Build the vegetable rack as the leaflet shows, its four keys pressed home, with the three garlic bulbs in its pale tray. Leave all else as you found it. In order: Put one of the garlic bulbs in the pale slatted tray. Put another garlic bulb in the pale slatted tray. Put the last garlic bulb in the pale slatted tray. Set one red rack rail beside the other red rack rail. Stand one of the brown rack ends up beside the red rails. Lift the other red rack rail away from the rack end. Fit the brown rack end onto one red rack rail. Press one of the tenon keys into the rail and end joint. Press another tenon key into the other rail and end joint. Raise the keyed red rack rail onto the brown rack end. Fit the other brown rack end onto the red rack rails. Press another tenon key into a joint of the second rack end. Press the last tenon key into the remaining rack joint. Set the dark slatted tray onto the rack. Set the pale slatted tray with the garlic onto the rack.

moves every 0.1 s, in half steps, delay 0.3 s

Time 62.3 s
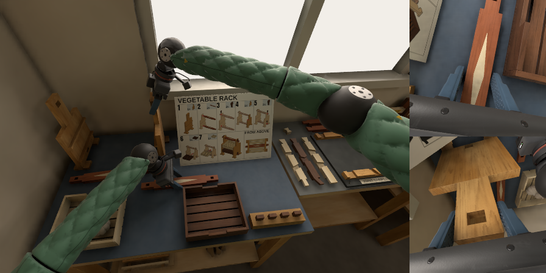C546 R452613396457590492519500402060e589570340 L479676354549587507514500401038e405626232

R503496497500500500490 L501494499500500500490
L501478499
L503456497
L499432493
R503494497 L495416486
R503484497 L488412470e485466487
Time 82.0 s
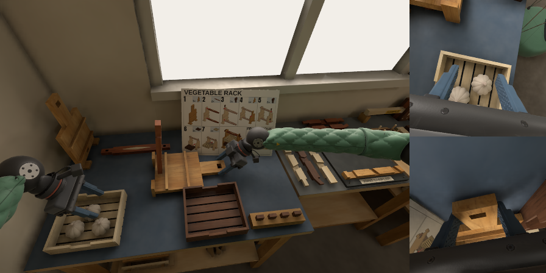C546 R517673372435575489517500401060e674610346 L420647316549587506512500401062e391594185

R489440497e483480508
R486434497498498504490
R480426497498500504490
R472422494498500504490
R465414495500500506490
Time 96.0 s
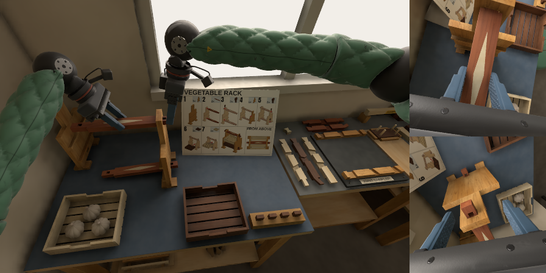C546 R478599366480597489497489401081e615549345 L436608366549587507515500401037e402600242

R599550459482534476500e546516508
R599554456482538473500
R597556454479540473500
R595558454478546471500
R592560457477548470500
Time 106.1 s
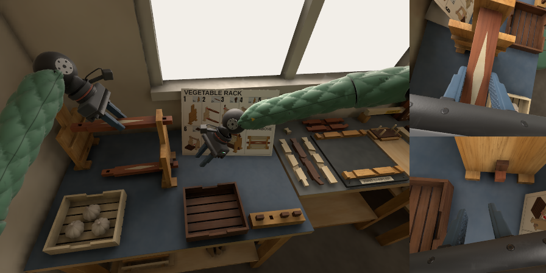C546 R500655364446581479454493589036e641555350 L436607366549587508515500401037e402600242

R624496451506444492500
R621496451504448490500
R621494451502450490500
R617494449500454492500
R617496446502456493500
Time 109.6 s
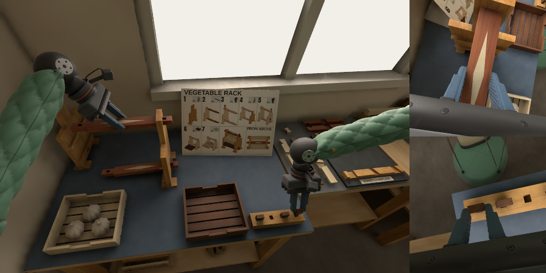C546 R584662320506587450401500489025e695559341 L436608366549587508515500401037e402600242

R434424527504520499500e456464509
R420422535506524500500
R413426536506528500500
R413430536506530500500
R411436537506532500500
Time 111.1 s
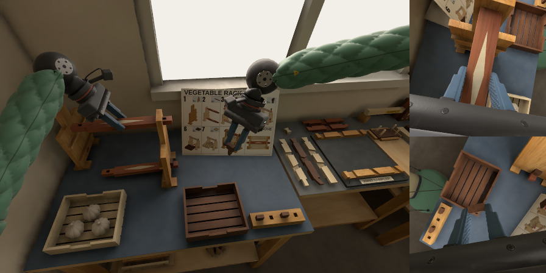C546 R520610349470591472431499572025e659524340 L436608366549587508515500401037e402600242

R404454547498536504500
R401458547500532506500
R401462544498530507500
R407472542497528506500
R420486535497524506500
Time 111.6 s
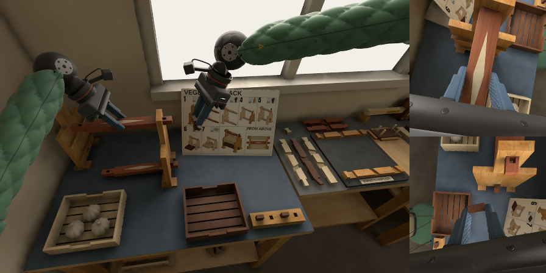C546 R492597362459590484462499593025e637516336 L436608366549587508515500401037e402600242

R444502523498520507500
R469512513500516506500
R490508504
hold
hold
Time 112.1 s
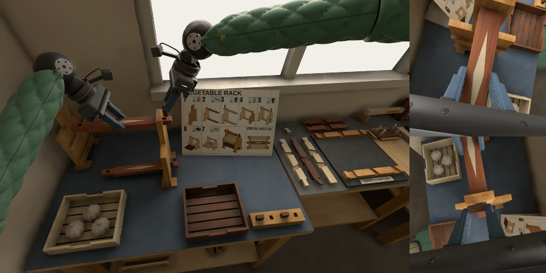C546 R471594371452587492484500599025e616517333 L436608366549587507515500401037e402600242

hold
hold
R501498499
R503500497499500501500
R506504497500500503500
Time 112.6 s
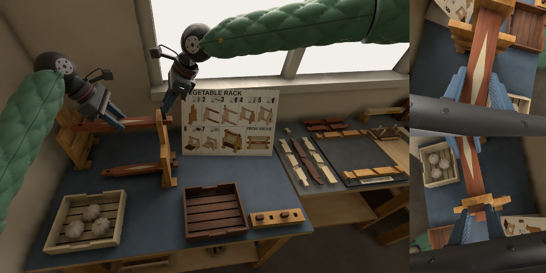C546 R470594371451587493486500599025e615517333 L436608366549587508515500401037e402600242

R504508499500500503500
R504508499
R503508497
R503506497
R503508497
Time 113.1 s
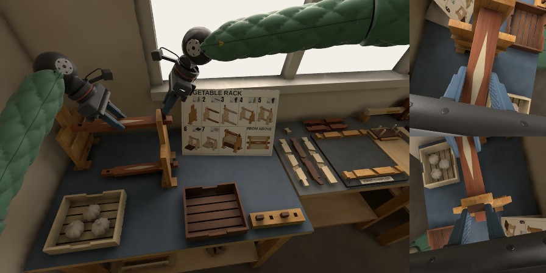C546 R470596371450586492486500599025e615518334 L436608366549587508515500401037e402600242

R504508499
R504508499
R504508499
R503508497
R503508497
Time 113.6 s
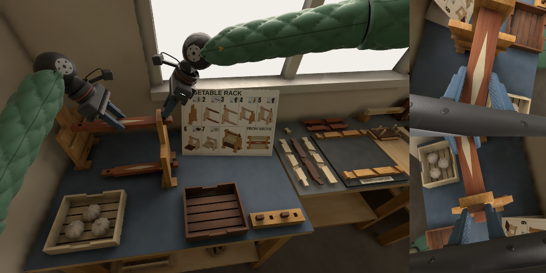C546 R470600371450586492486500599025e615520335 L436608366549587508515500401037e402600242

R503508497
R503508497
R504508499
R504506499
R503512497
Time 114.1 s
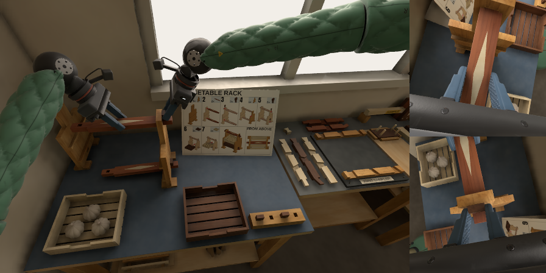C546 R470603371450586492486500599025e615521335 L436608366549587508515500401037e402600242

R503516497
R501520499
R503524497
R503498497500500500500 L501498499500500500500
hold
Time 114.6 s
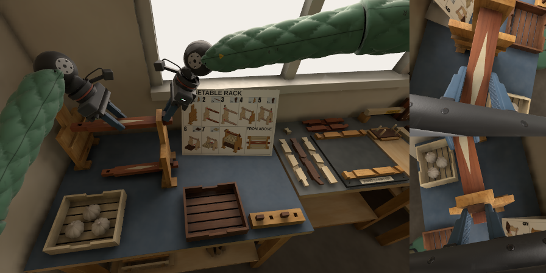C546 R470603371449586493486500599025e615522336 L436607366548587508516500401037e402600242

R501498499
hold
R504498499500500500500
hold
R503498497500500500540
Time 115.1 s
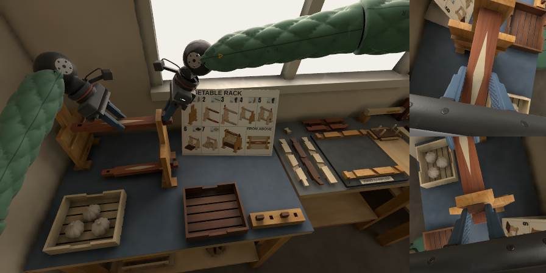C546 R469603371449586493486500599025e615522336 L436608366549587507515500401037e402600242

R503498497500500500540 L501496499
R503498497500500500540
R503498497500500500540
R503496497500500500523
hold
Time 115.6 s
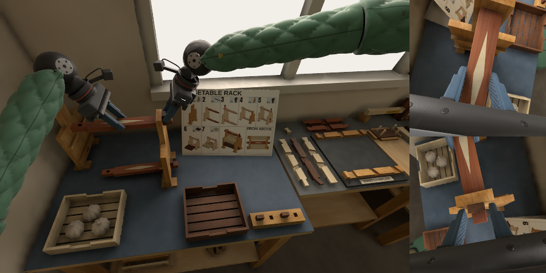C546 R470603372450586492486500599048e615522335 L436608366549587507515500401037e402600242

hold
hold
R501500499
R493508496
R485516495
R479520495
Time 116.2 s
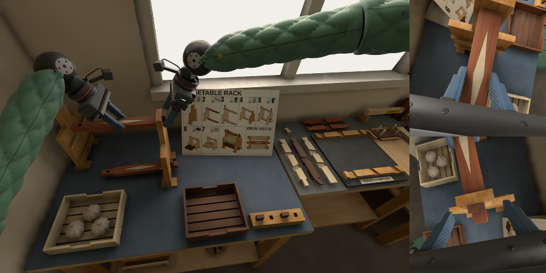C546 R469604371450586492486501599082e615522336 L436608366549587507515500401037e402600242

R479520495
R483516494
R489512494
R494504497
hold
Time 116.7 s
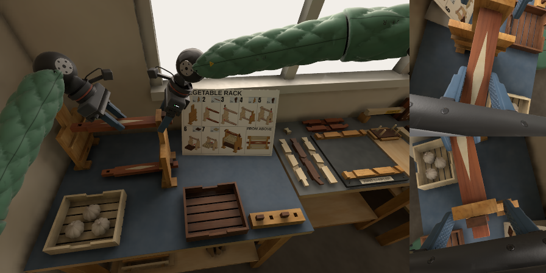C546 R464610370450586492486501599082e609525336 L436608366549587507515500401037e402600242

hold
R504496499501500501460
R504498499501500501460
R503498497500500500460
R503496497500500500460
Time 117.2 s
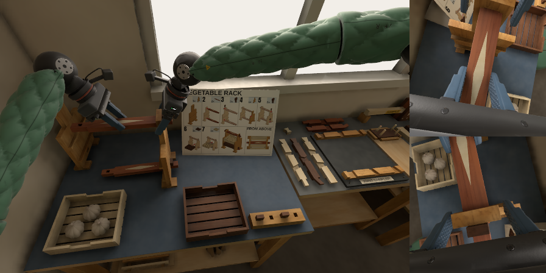C546 R463610370449586493486500599082e608526336 L436608366549587507515500401037e402600242

R503496497500500500490
R503496497500500500490
R503496497500500500490
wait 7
R504494496
hold
hold
L503496497501498501521
hold
hold
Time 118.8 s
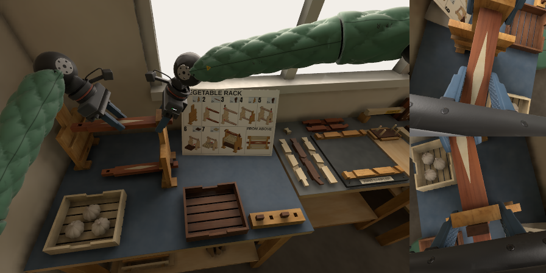C546 R463611370449586493486500599060e608526336 L436608366549587507515500401037e402600242

hold
hold
hold
L500490497
L490472496
L479456495497496500500
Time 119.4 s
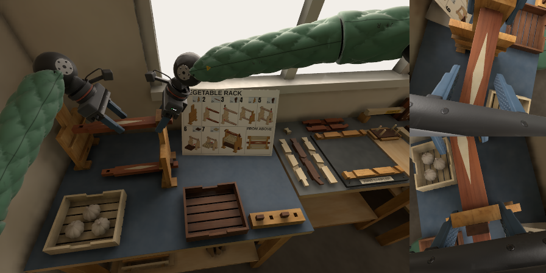C546 R463611370449586493486500599060e608525335 L436608366548587508516500401058e402600242

L469444496491484503500
L460442499484468504500
L448446506480452505500
L440456513477440505500
L437468518479434504500e508474523
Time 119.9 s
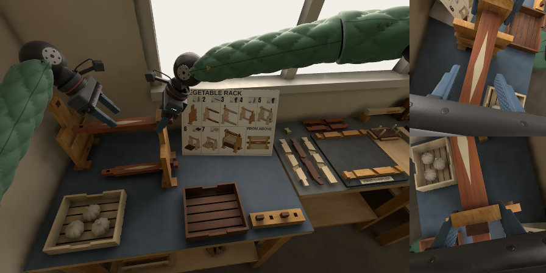C546 R463611370449586493486500599060e608525335 L431600366547588508521497402058e402597243

L442478520482434504527e508476523
L443484521482434504500e511480526
L446488524483432502500e512482530
R504496499500500500500 L447492526484432501500
L448494524484434501500
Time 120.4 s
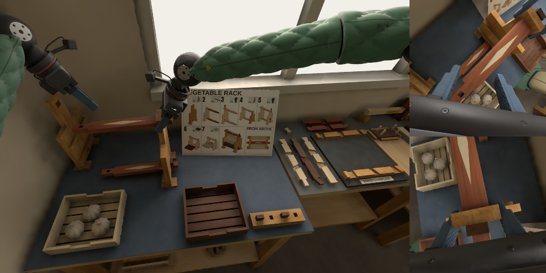C546 R463611370449586493486500599060e608525335 L415590370539591514569481430062e402588245

L451496521483436500500
L453498523483434500500
L453498523483432500500
L456496520484434498500
L456496520482434498500e528478553
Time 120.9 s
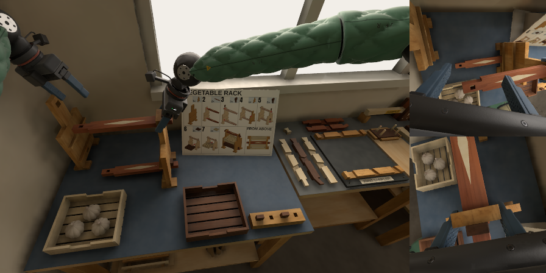C546 R463611370449586493486500599060e608525336 L398589378527594519596474496085e405583251

L457496519480434500500e534470556
L460494519482434501500
L461496517482434504500
L463498516482434504500
L464498515482434504500
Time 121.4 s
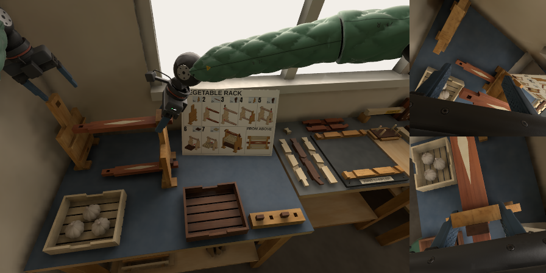C546 R463611370450586493486500599060e608525336 L384589384517597516578477558085e410577260

L466500513483434505500
L470502512483434508500
L476508506487438510500
L482516504490442510500
L489520500494456508500
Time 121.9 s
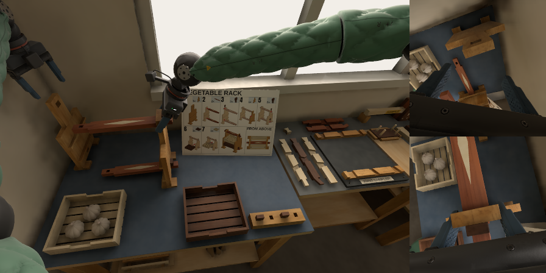C546 R463611370449586493486500599060e608525336 L374590389508599507534491594085e417571271

L500518497498472504500
L503510494500486503500
hold
hold
hold
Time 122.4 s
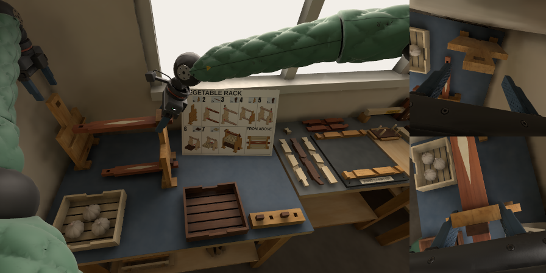C546 R463611370450586493486500599060e608525336 L369595390500600500488500599085e422570278

L507512499
L506528500
L504536499501502499500
L504540499e523508527
L506544497e522514526
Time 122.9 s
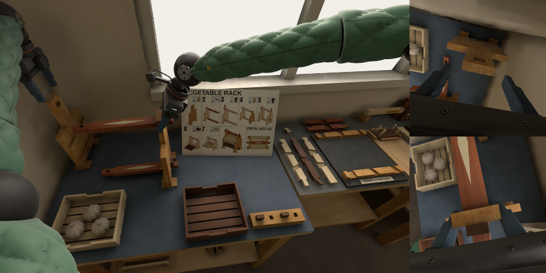C546 R463611370449586493486500599060e608525336 L369598391499600500487500599085e422572278

L504540496e523522530
L504538496e525518532
L504530496
L504514496
hold
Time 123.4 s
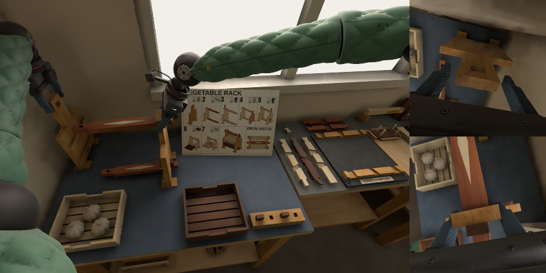C546 R463611370449586493486500599060e608525335 L369610391500600500488500599085e420578275

hold
L506494497500500500460
L506496497500500500460
L506496497500500500460
L504496496500500500460
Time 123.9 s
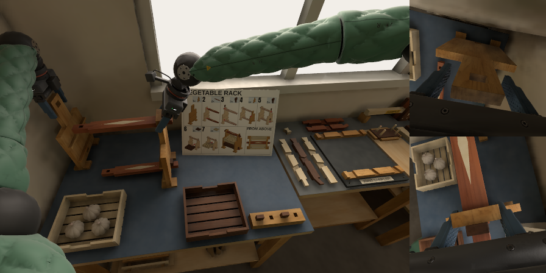C546 R463611370449586493486500599060e608525335 L369613391500600500488500599085e420579275

L504496496500500500490
L504496496500500500490
L504488496500500500490
L504476496
L510468488501500501500
R506494497 L521470472
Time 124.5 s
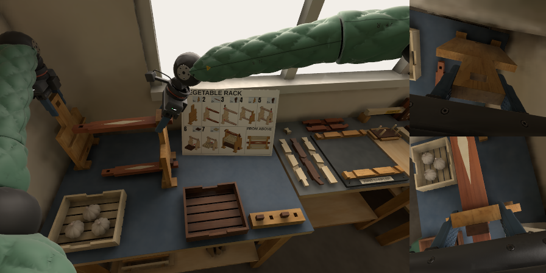C546 R463611370450586493486500599060e608525335 L369613391500600500488500599060e420579275

R509494497500500503500 L527474450500498503500
R510494496500500503500 L537478429500498503500
R511494497500500503500 L547484416501500504500e452528421
R511494497500500503500 L557494409501500504500e454524417
R513494499498500504500 L570502417498498504500
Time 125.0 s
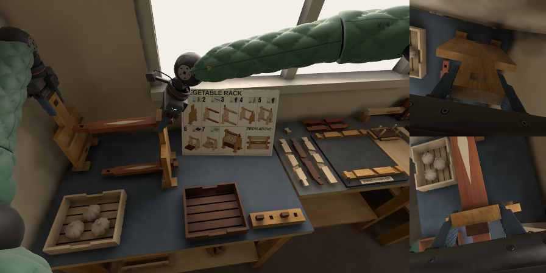C546 R464611370449586493486500599060e610525336 L373608384498600500487500599060e410582262

R513494499 L577510433498498504500
R510494502500500503500 L573514455500500503500
L556512475
L537504490
hold
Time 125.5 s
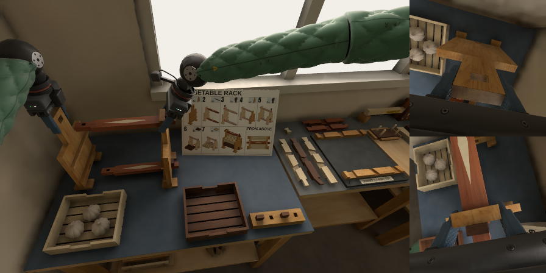C546 R466610370447584493486500599060e613525337 L388610364495600500486500599060e400587242

hold
R503494497
hold
hold
R506494497
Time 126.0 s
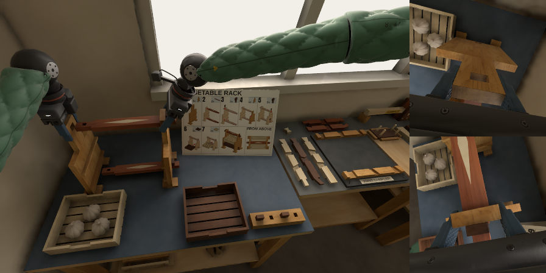C546 R466610371447584493486500599060e612525337 L395613361495600500486500599060e399589238

R509494497498500504500 L503492497
R509494497
R507494499500500503500
hold
hold
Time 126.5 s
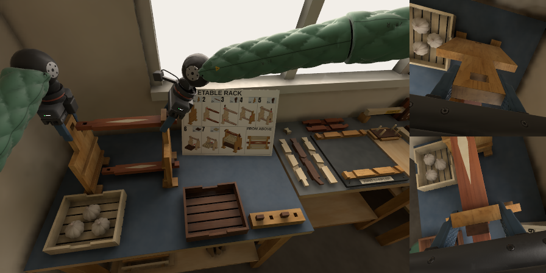C546 R467610371446584492486500599060e614526337 L395613361495600500486500599060e399589238

hold
L506492497500500503500
L510490499
L514488500
L516490499
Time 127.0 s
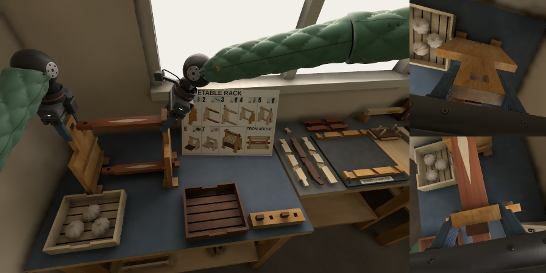C546 R467610371446584492486500599060e614526337 L395613361495600500486500599060e399589238

L514490498500500503500
L514490498
L513490499
L511492500
R503494497 L511492500
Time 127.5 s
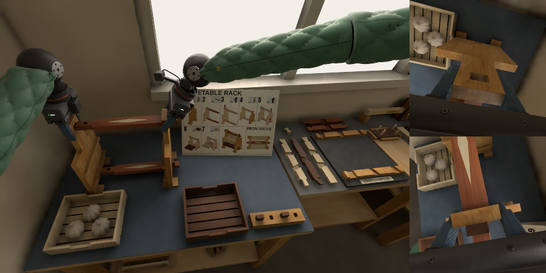C546 R467610371445583492486500599060e614526337 L399612361493600499486500599060e399589239

L510492499
L509490497
L510490499
L510490499
L511490500
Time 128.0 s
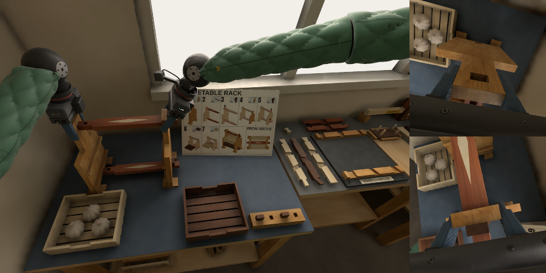C546 R467610371446584492486500599060e614526337 L401612361493600499486500599060e399590239

L511490500500500500500
L513492499
L513492499501500499500
R500494497 L510492499
L510492499
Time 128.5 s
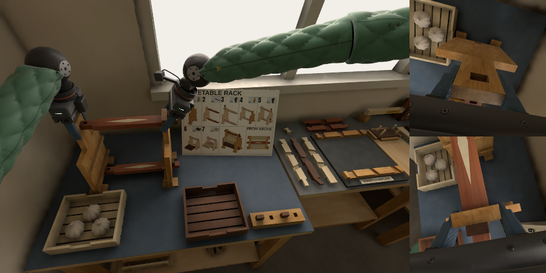C546 R467610371445583492486500599060e614526337 L402612362493600499486500599060e400590240

R500494497500500500500 L510492499500500497500
R500494497 L510492499
R500494497 L510492499
R500494497500500500500 L510492499500500500500
R500494497 L509492497500500497500
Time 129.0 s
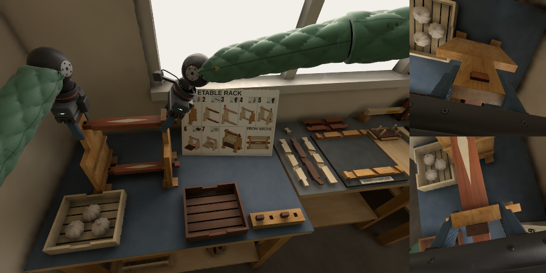C546 R466610371446584493487500599060e613525337 L404612362496600499486500599060e400590240

R500494497 L507494499
R500494497500500500500 L507494499501500499500
R500494497 L507492499500500497500
R500494497 L506492497500500497500
R500494497 L510494499500500497500
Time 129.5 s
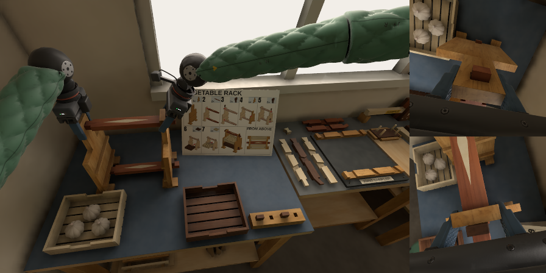C546 R465611371448585493487500599060e611525336 L406613362497600500486500599060e400591240

R500494497500500500500 Le507502516
R500494497 L509492497500500497500
R500494497 L509492497
R500494497 L510494499501500499500
R500494497500500500500 L510494499501500499500
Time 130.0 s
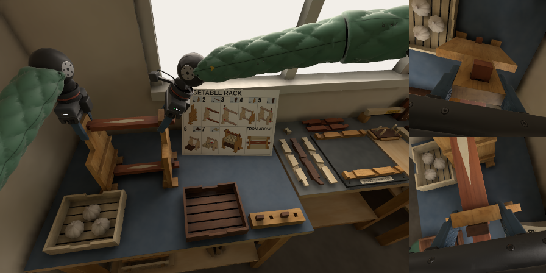C546 R465611370448585493487500599060e610525336 L407613362500600500486500599060e400591240

R500494497 L510494499
R500494497 L508492500
L508492500
L509492497
hold
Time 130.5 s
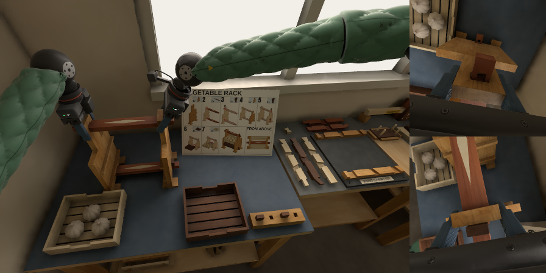C546 R464611370449586493487500599060e609525336 L409613363500600500486500599060e400591240

hold
R500494497500500500518 L506496500500500497518
hold
hold
hold
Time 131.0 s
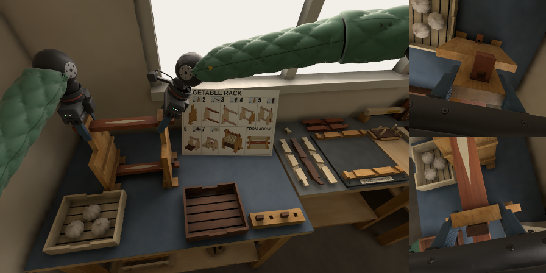C546 R464611370449586493486500599061e609525336 L409613363500600500486500599064e400591240

hold
R510486499 L501482499
R523468501 L500460497
R532450502 L502442496e507478519
R535444502 L503436497e505462517
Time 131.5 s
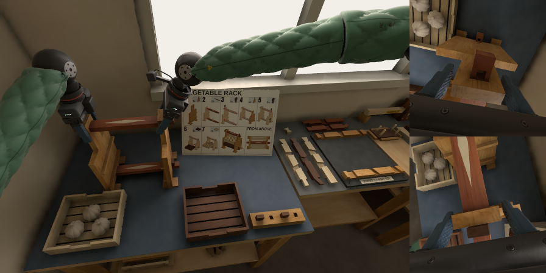C546 R464610370449586493486500599078e609525336 L410613363501600500486500599078e400592241

R538446502 L504438496500508500500e505458517
R538452502 L504446496499518499500
R551464513 L516456493499534496500e505468517
R567484519499500501500 L533470488497552494500
R587500525 L550480483497562491500
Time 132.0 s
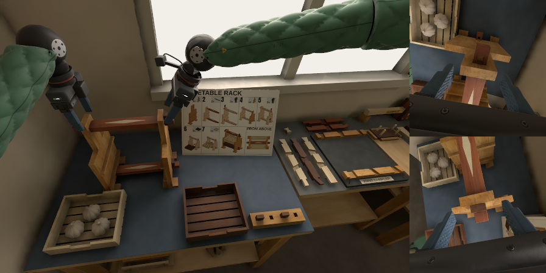C546 R473597372449586493486500599078e619518334 L410598362502600500493501600078e400582242

R601510528497500503462 L563490482499564487460
R610516531496502504500 L568494479502564484460
R610522528493504507500e541530519 L571500476503564483460e500484497
R607524525491504508500e593558522 L576508475505564482463
R604520520493506510500 L574506474506562483500
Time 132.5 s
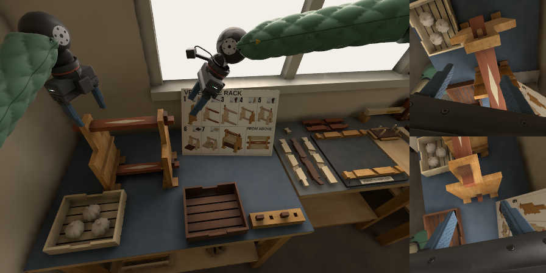C546 R497598379447584492487502599052e641518338 L423594359510599496547499588072e400580242

R613526525491506511500 L581514475508564482500
R608528524488506511500 L583518477510564482500
R606526521487506512500 L578522475510562482500
R604522517487506512500 L578520475510562482500
R607524514486508514500 L580522477512562483500
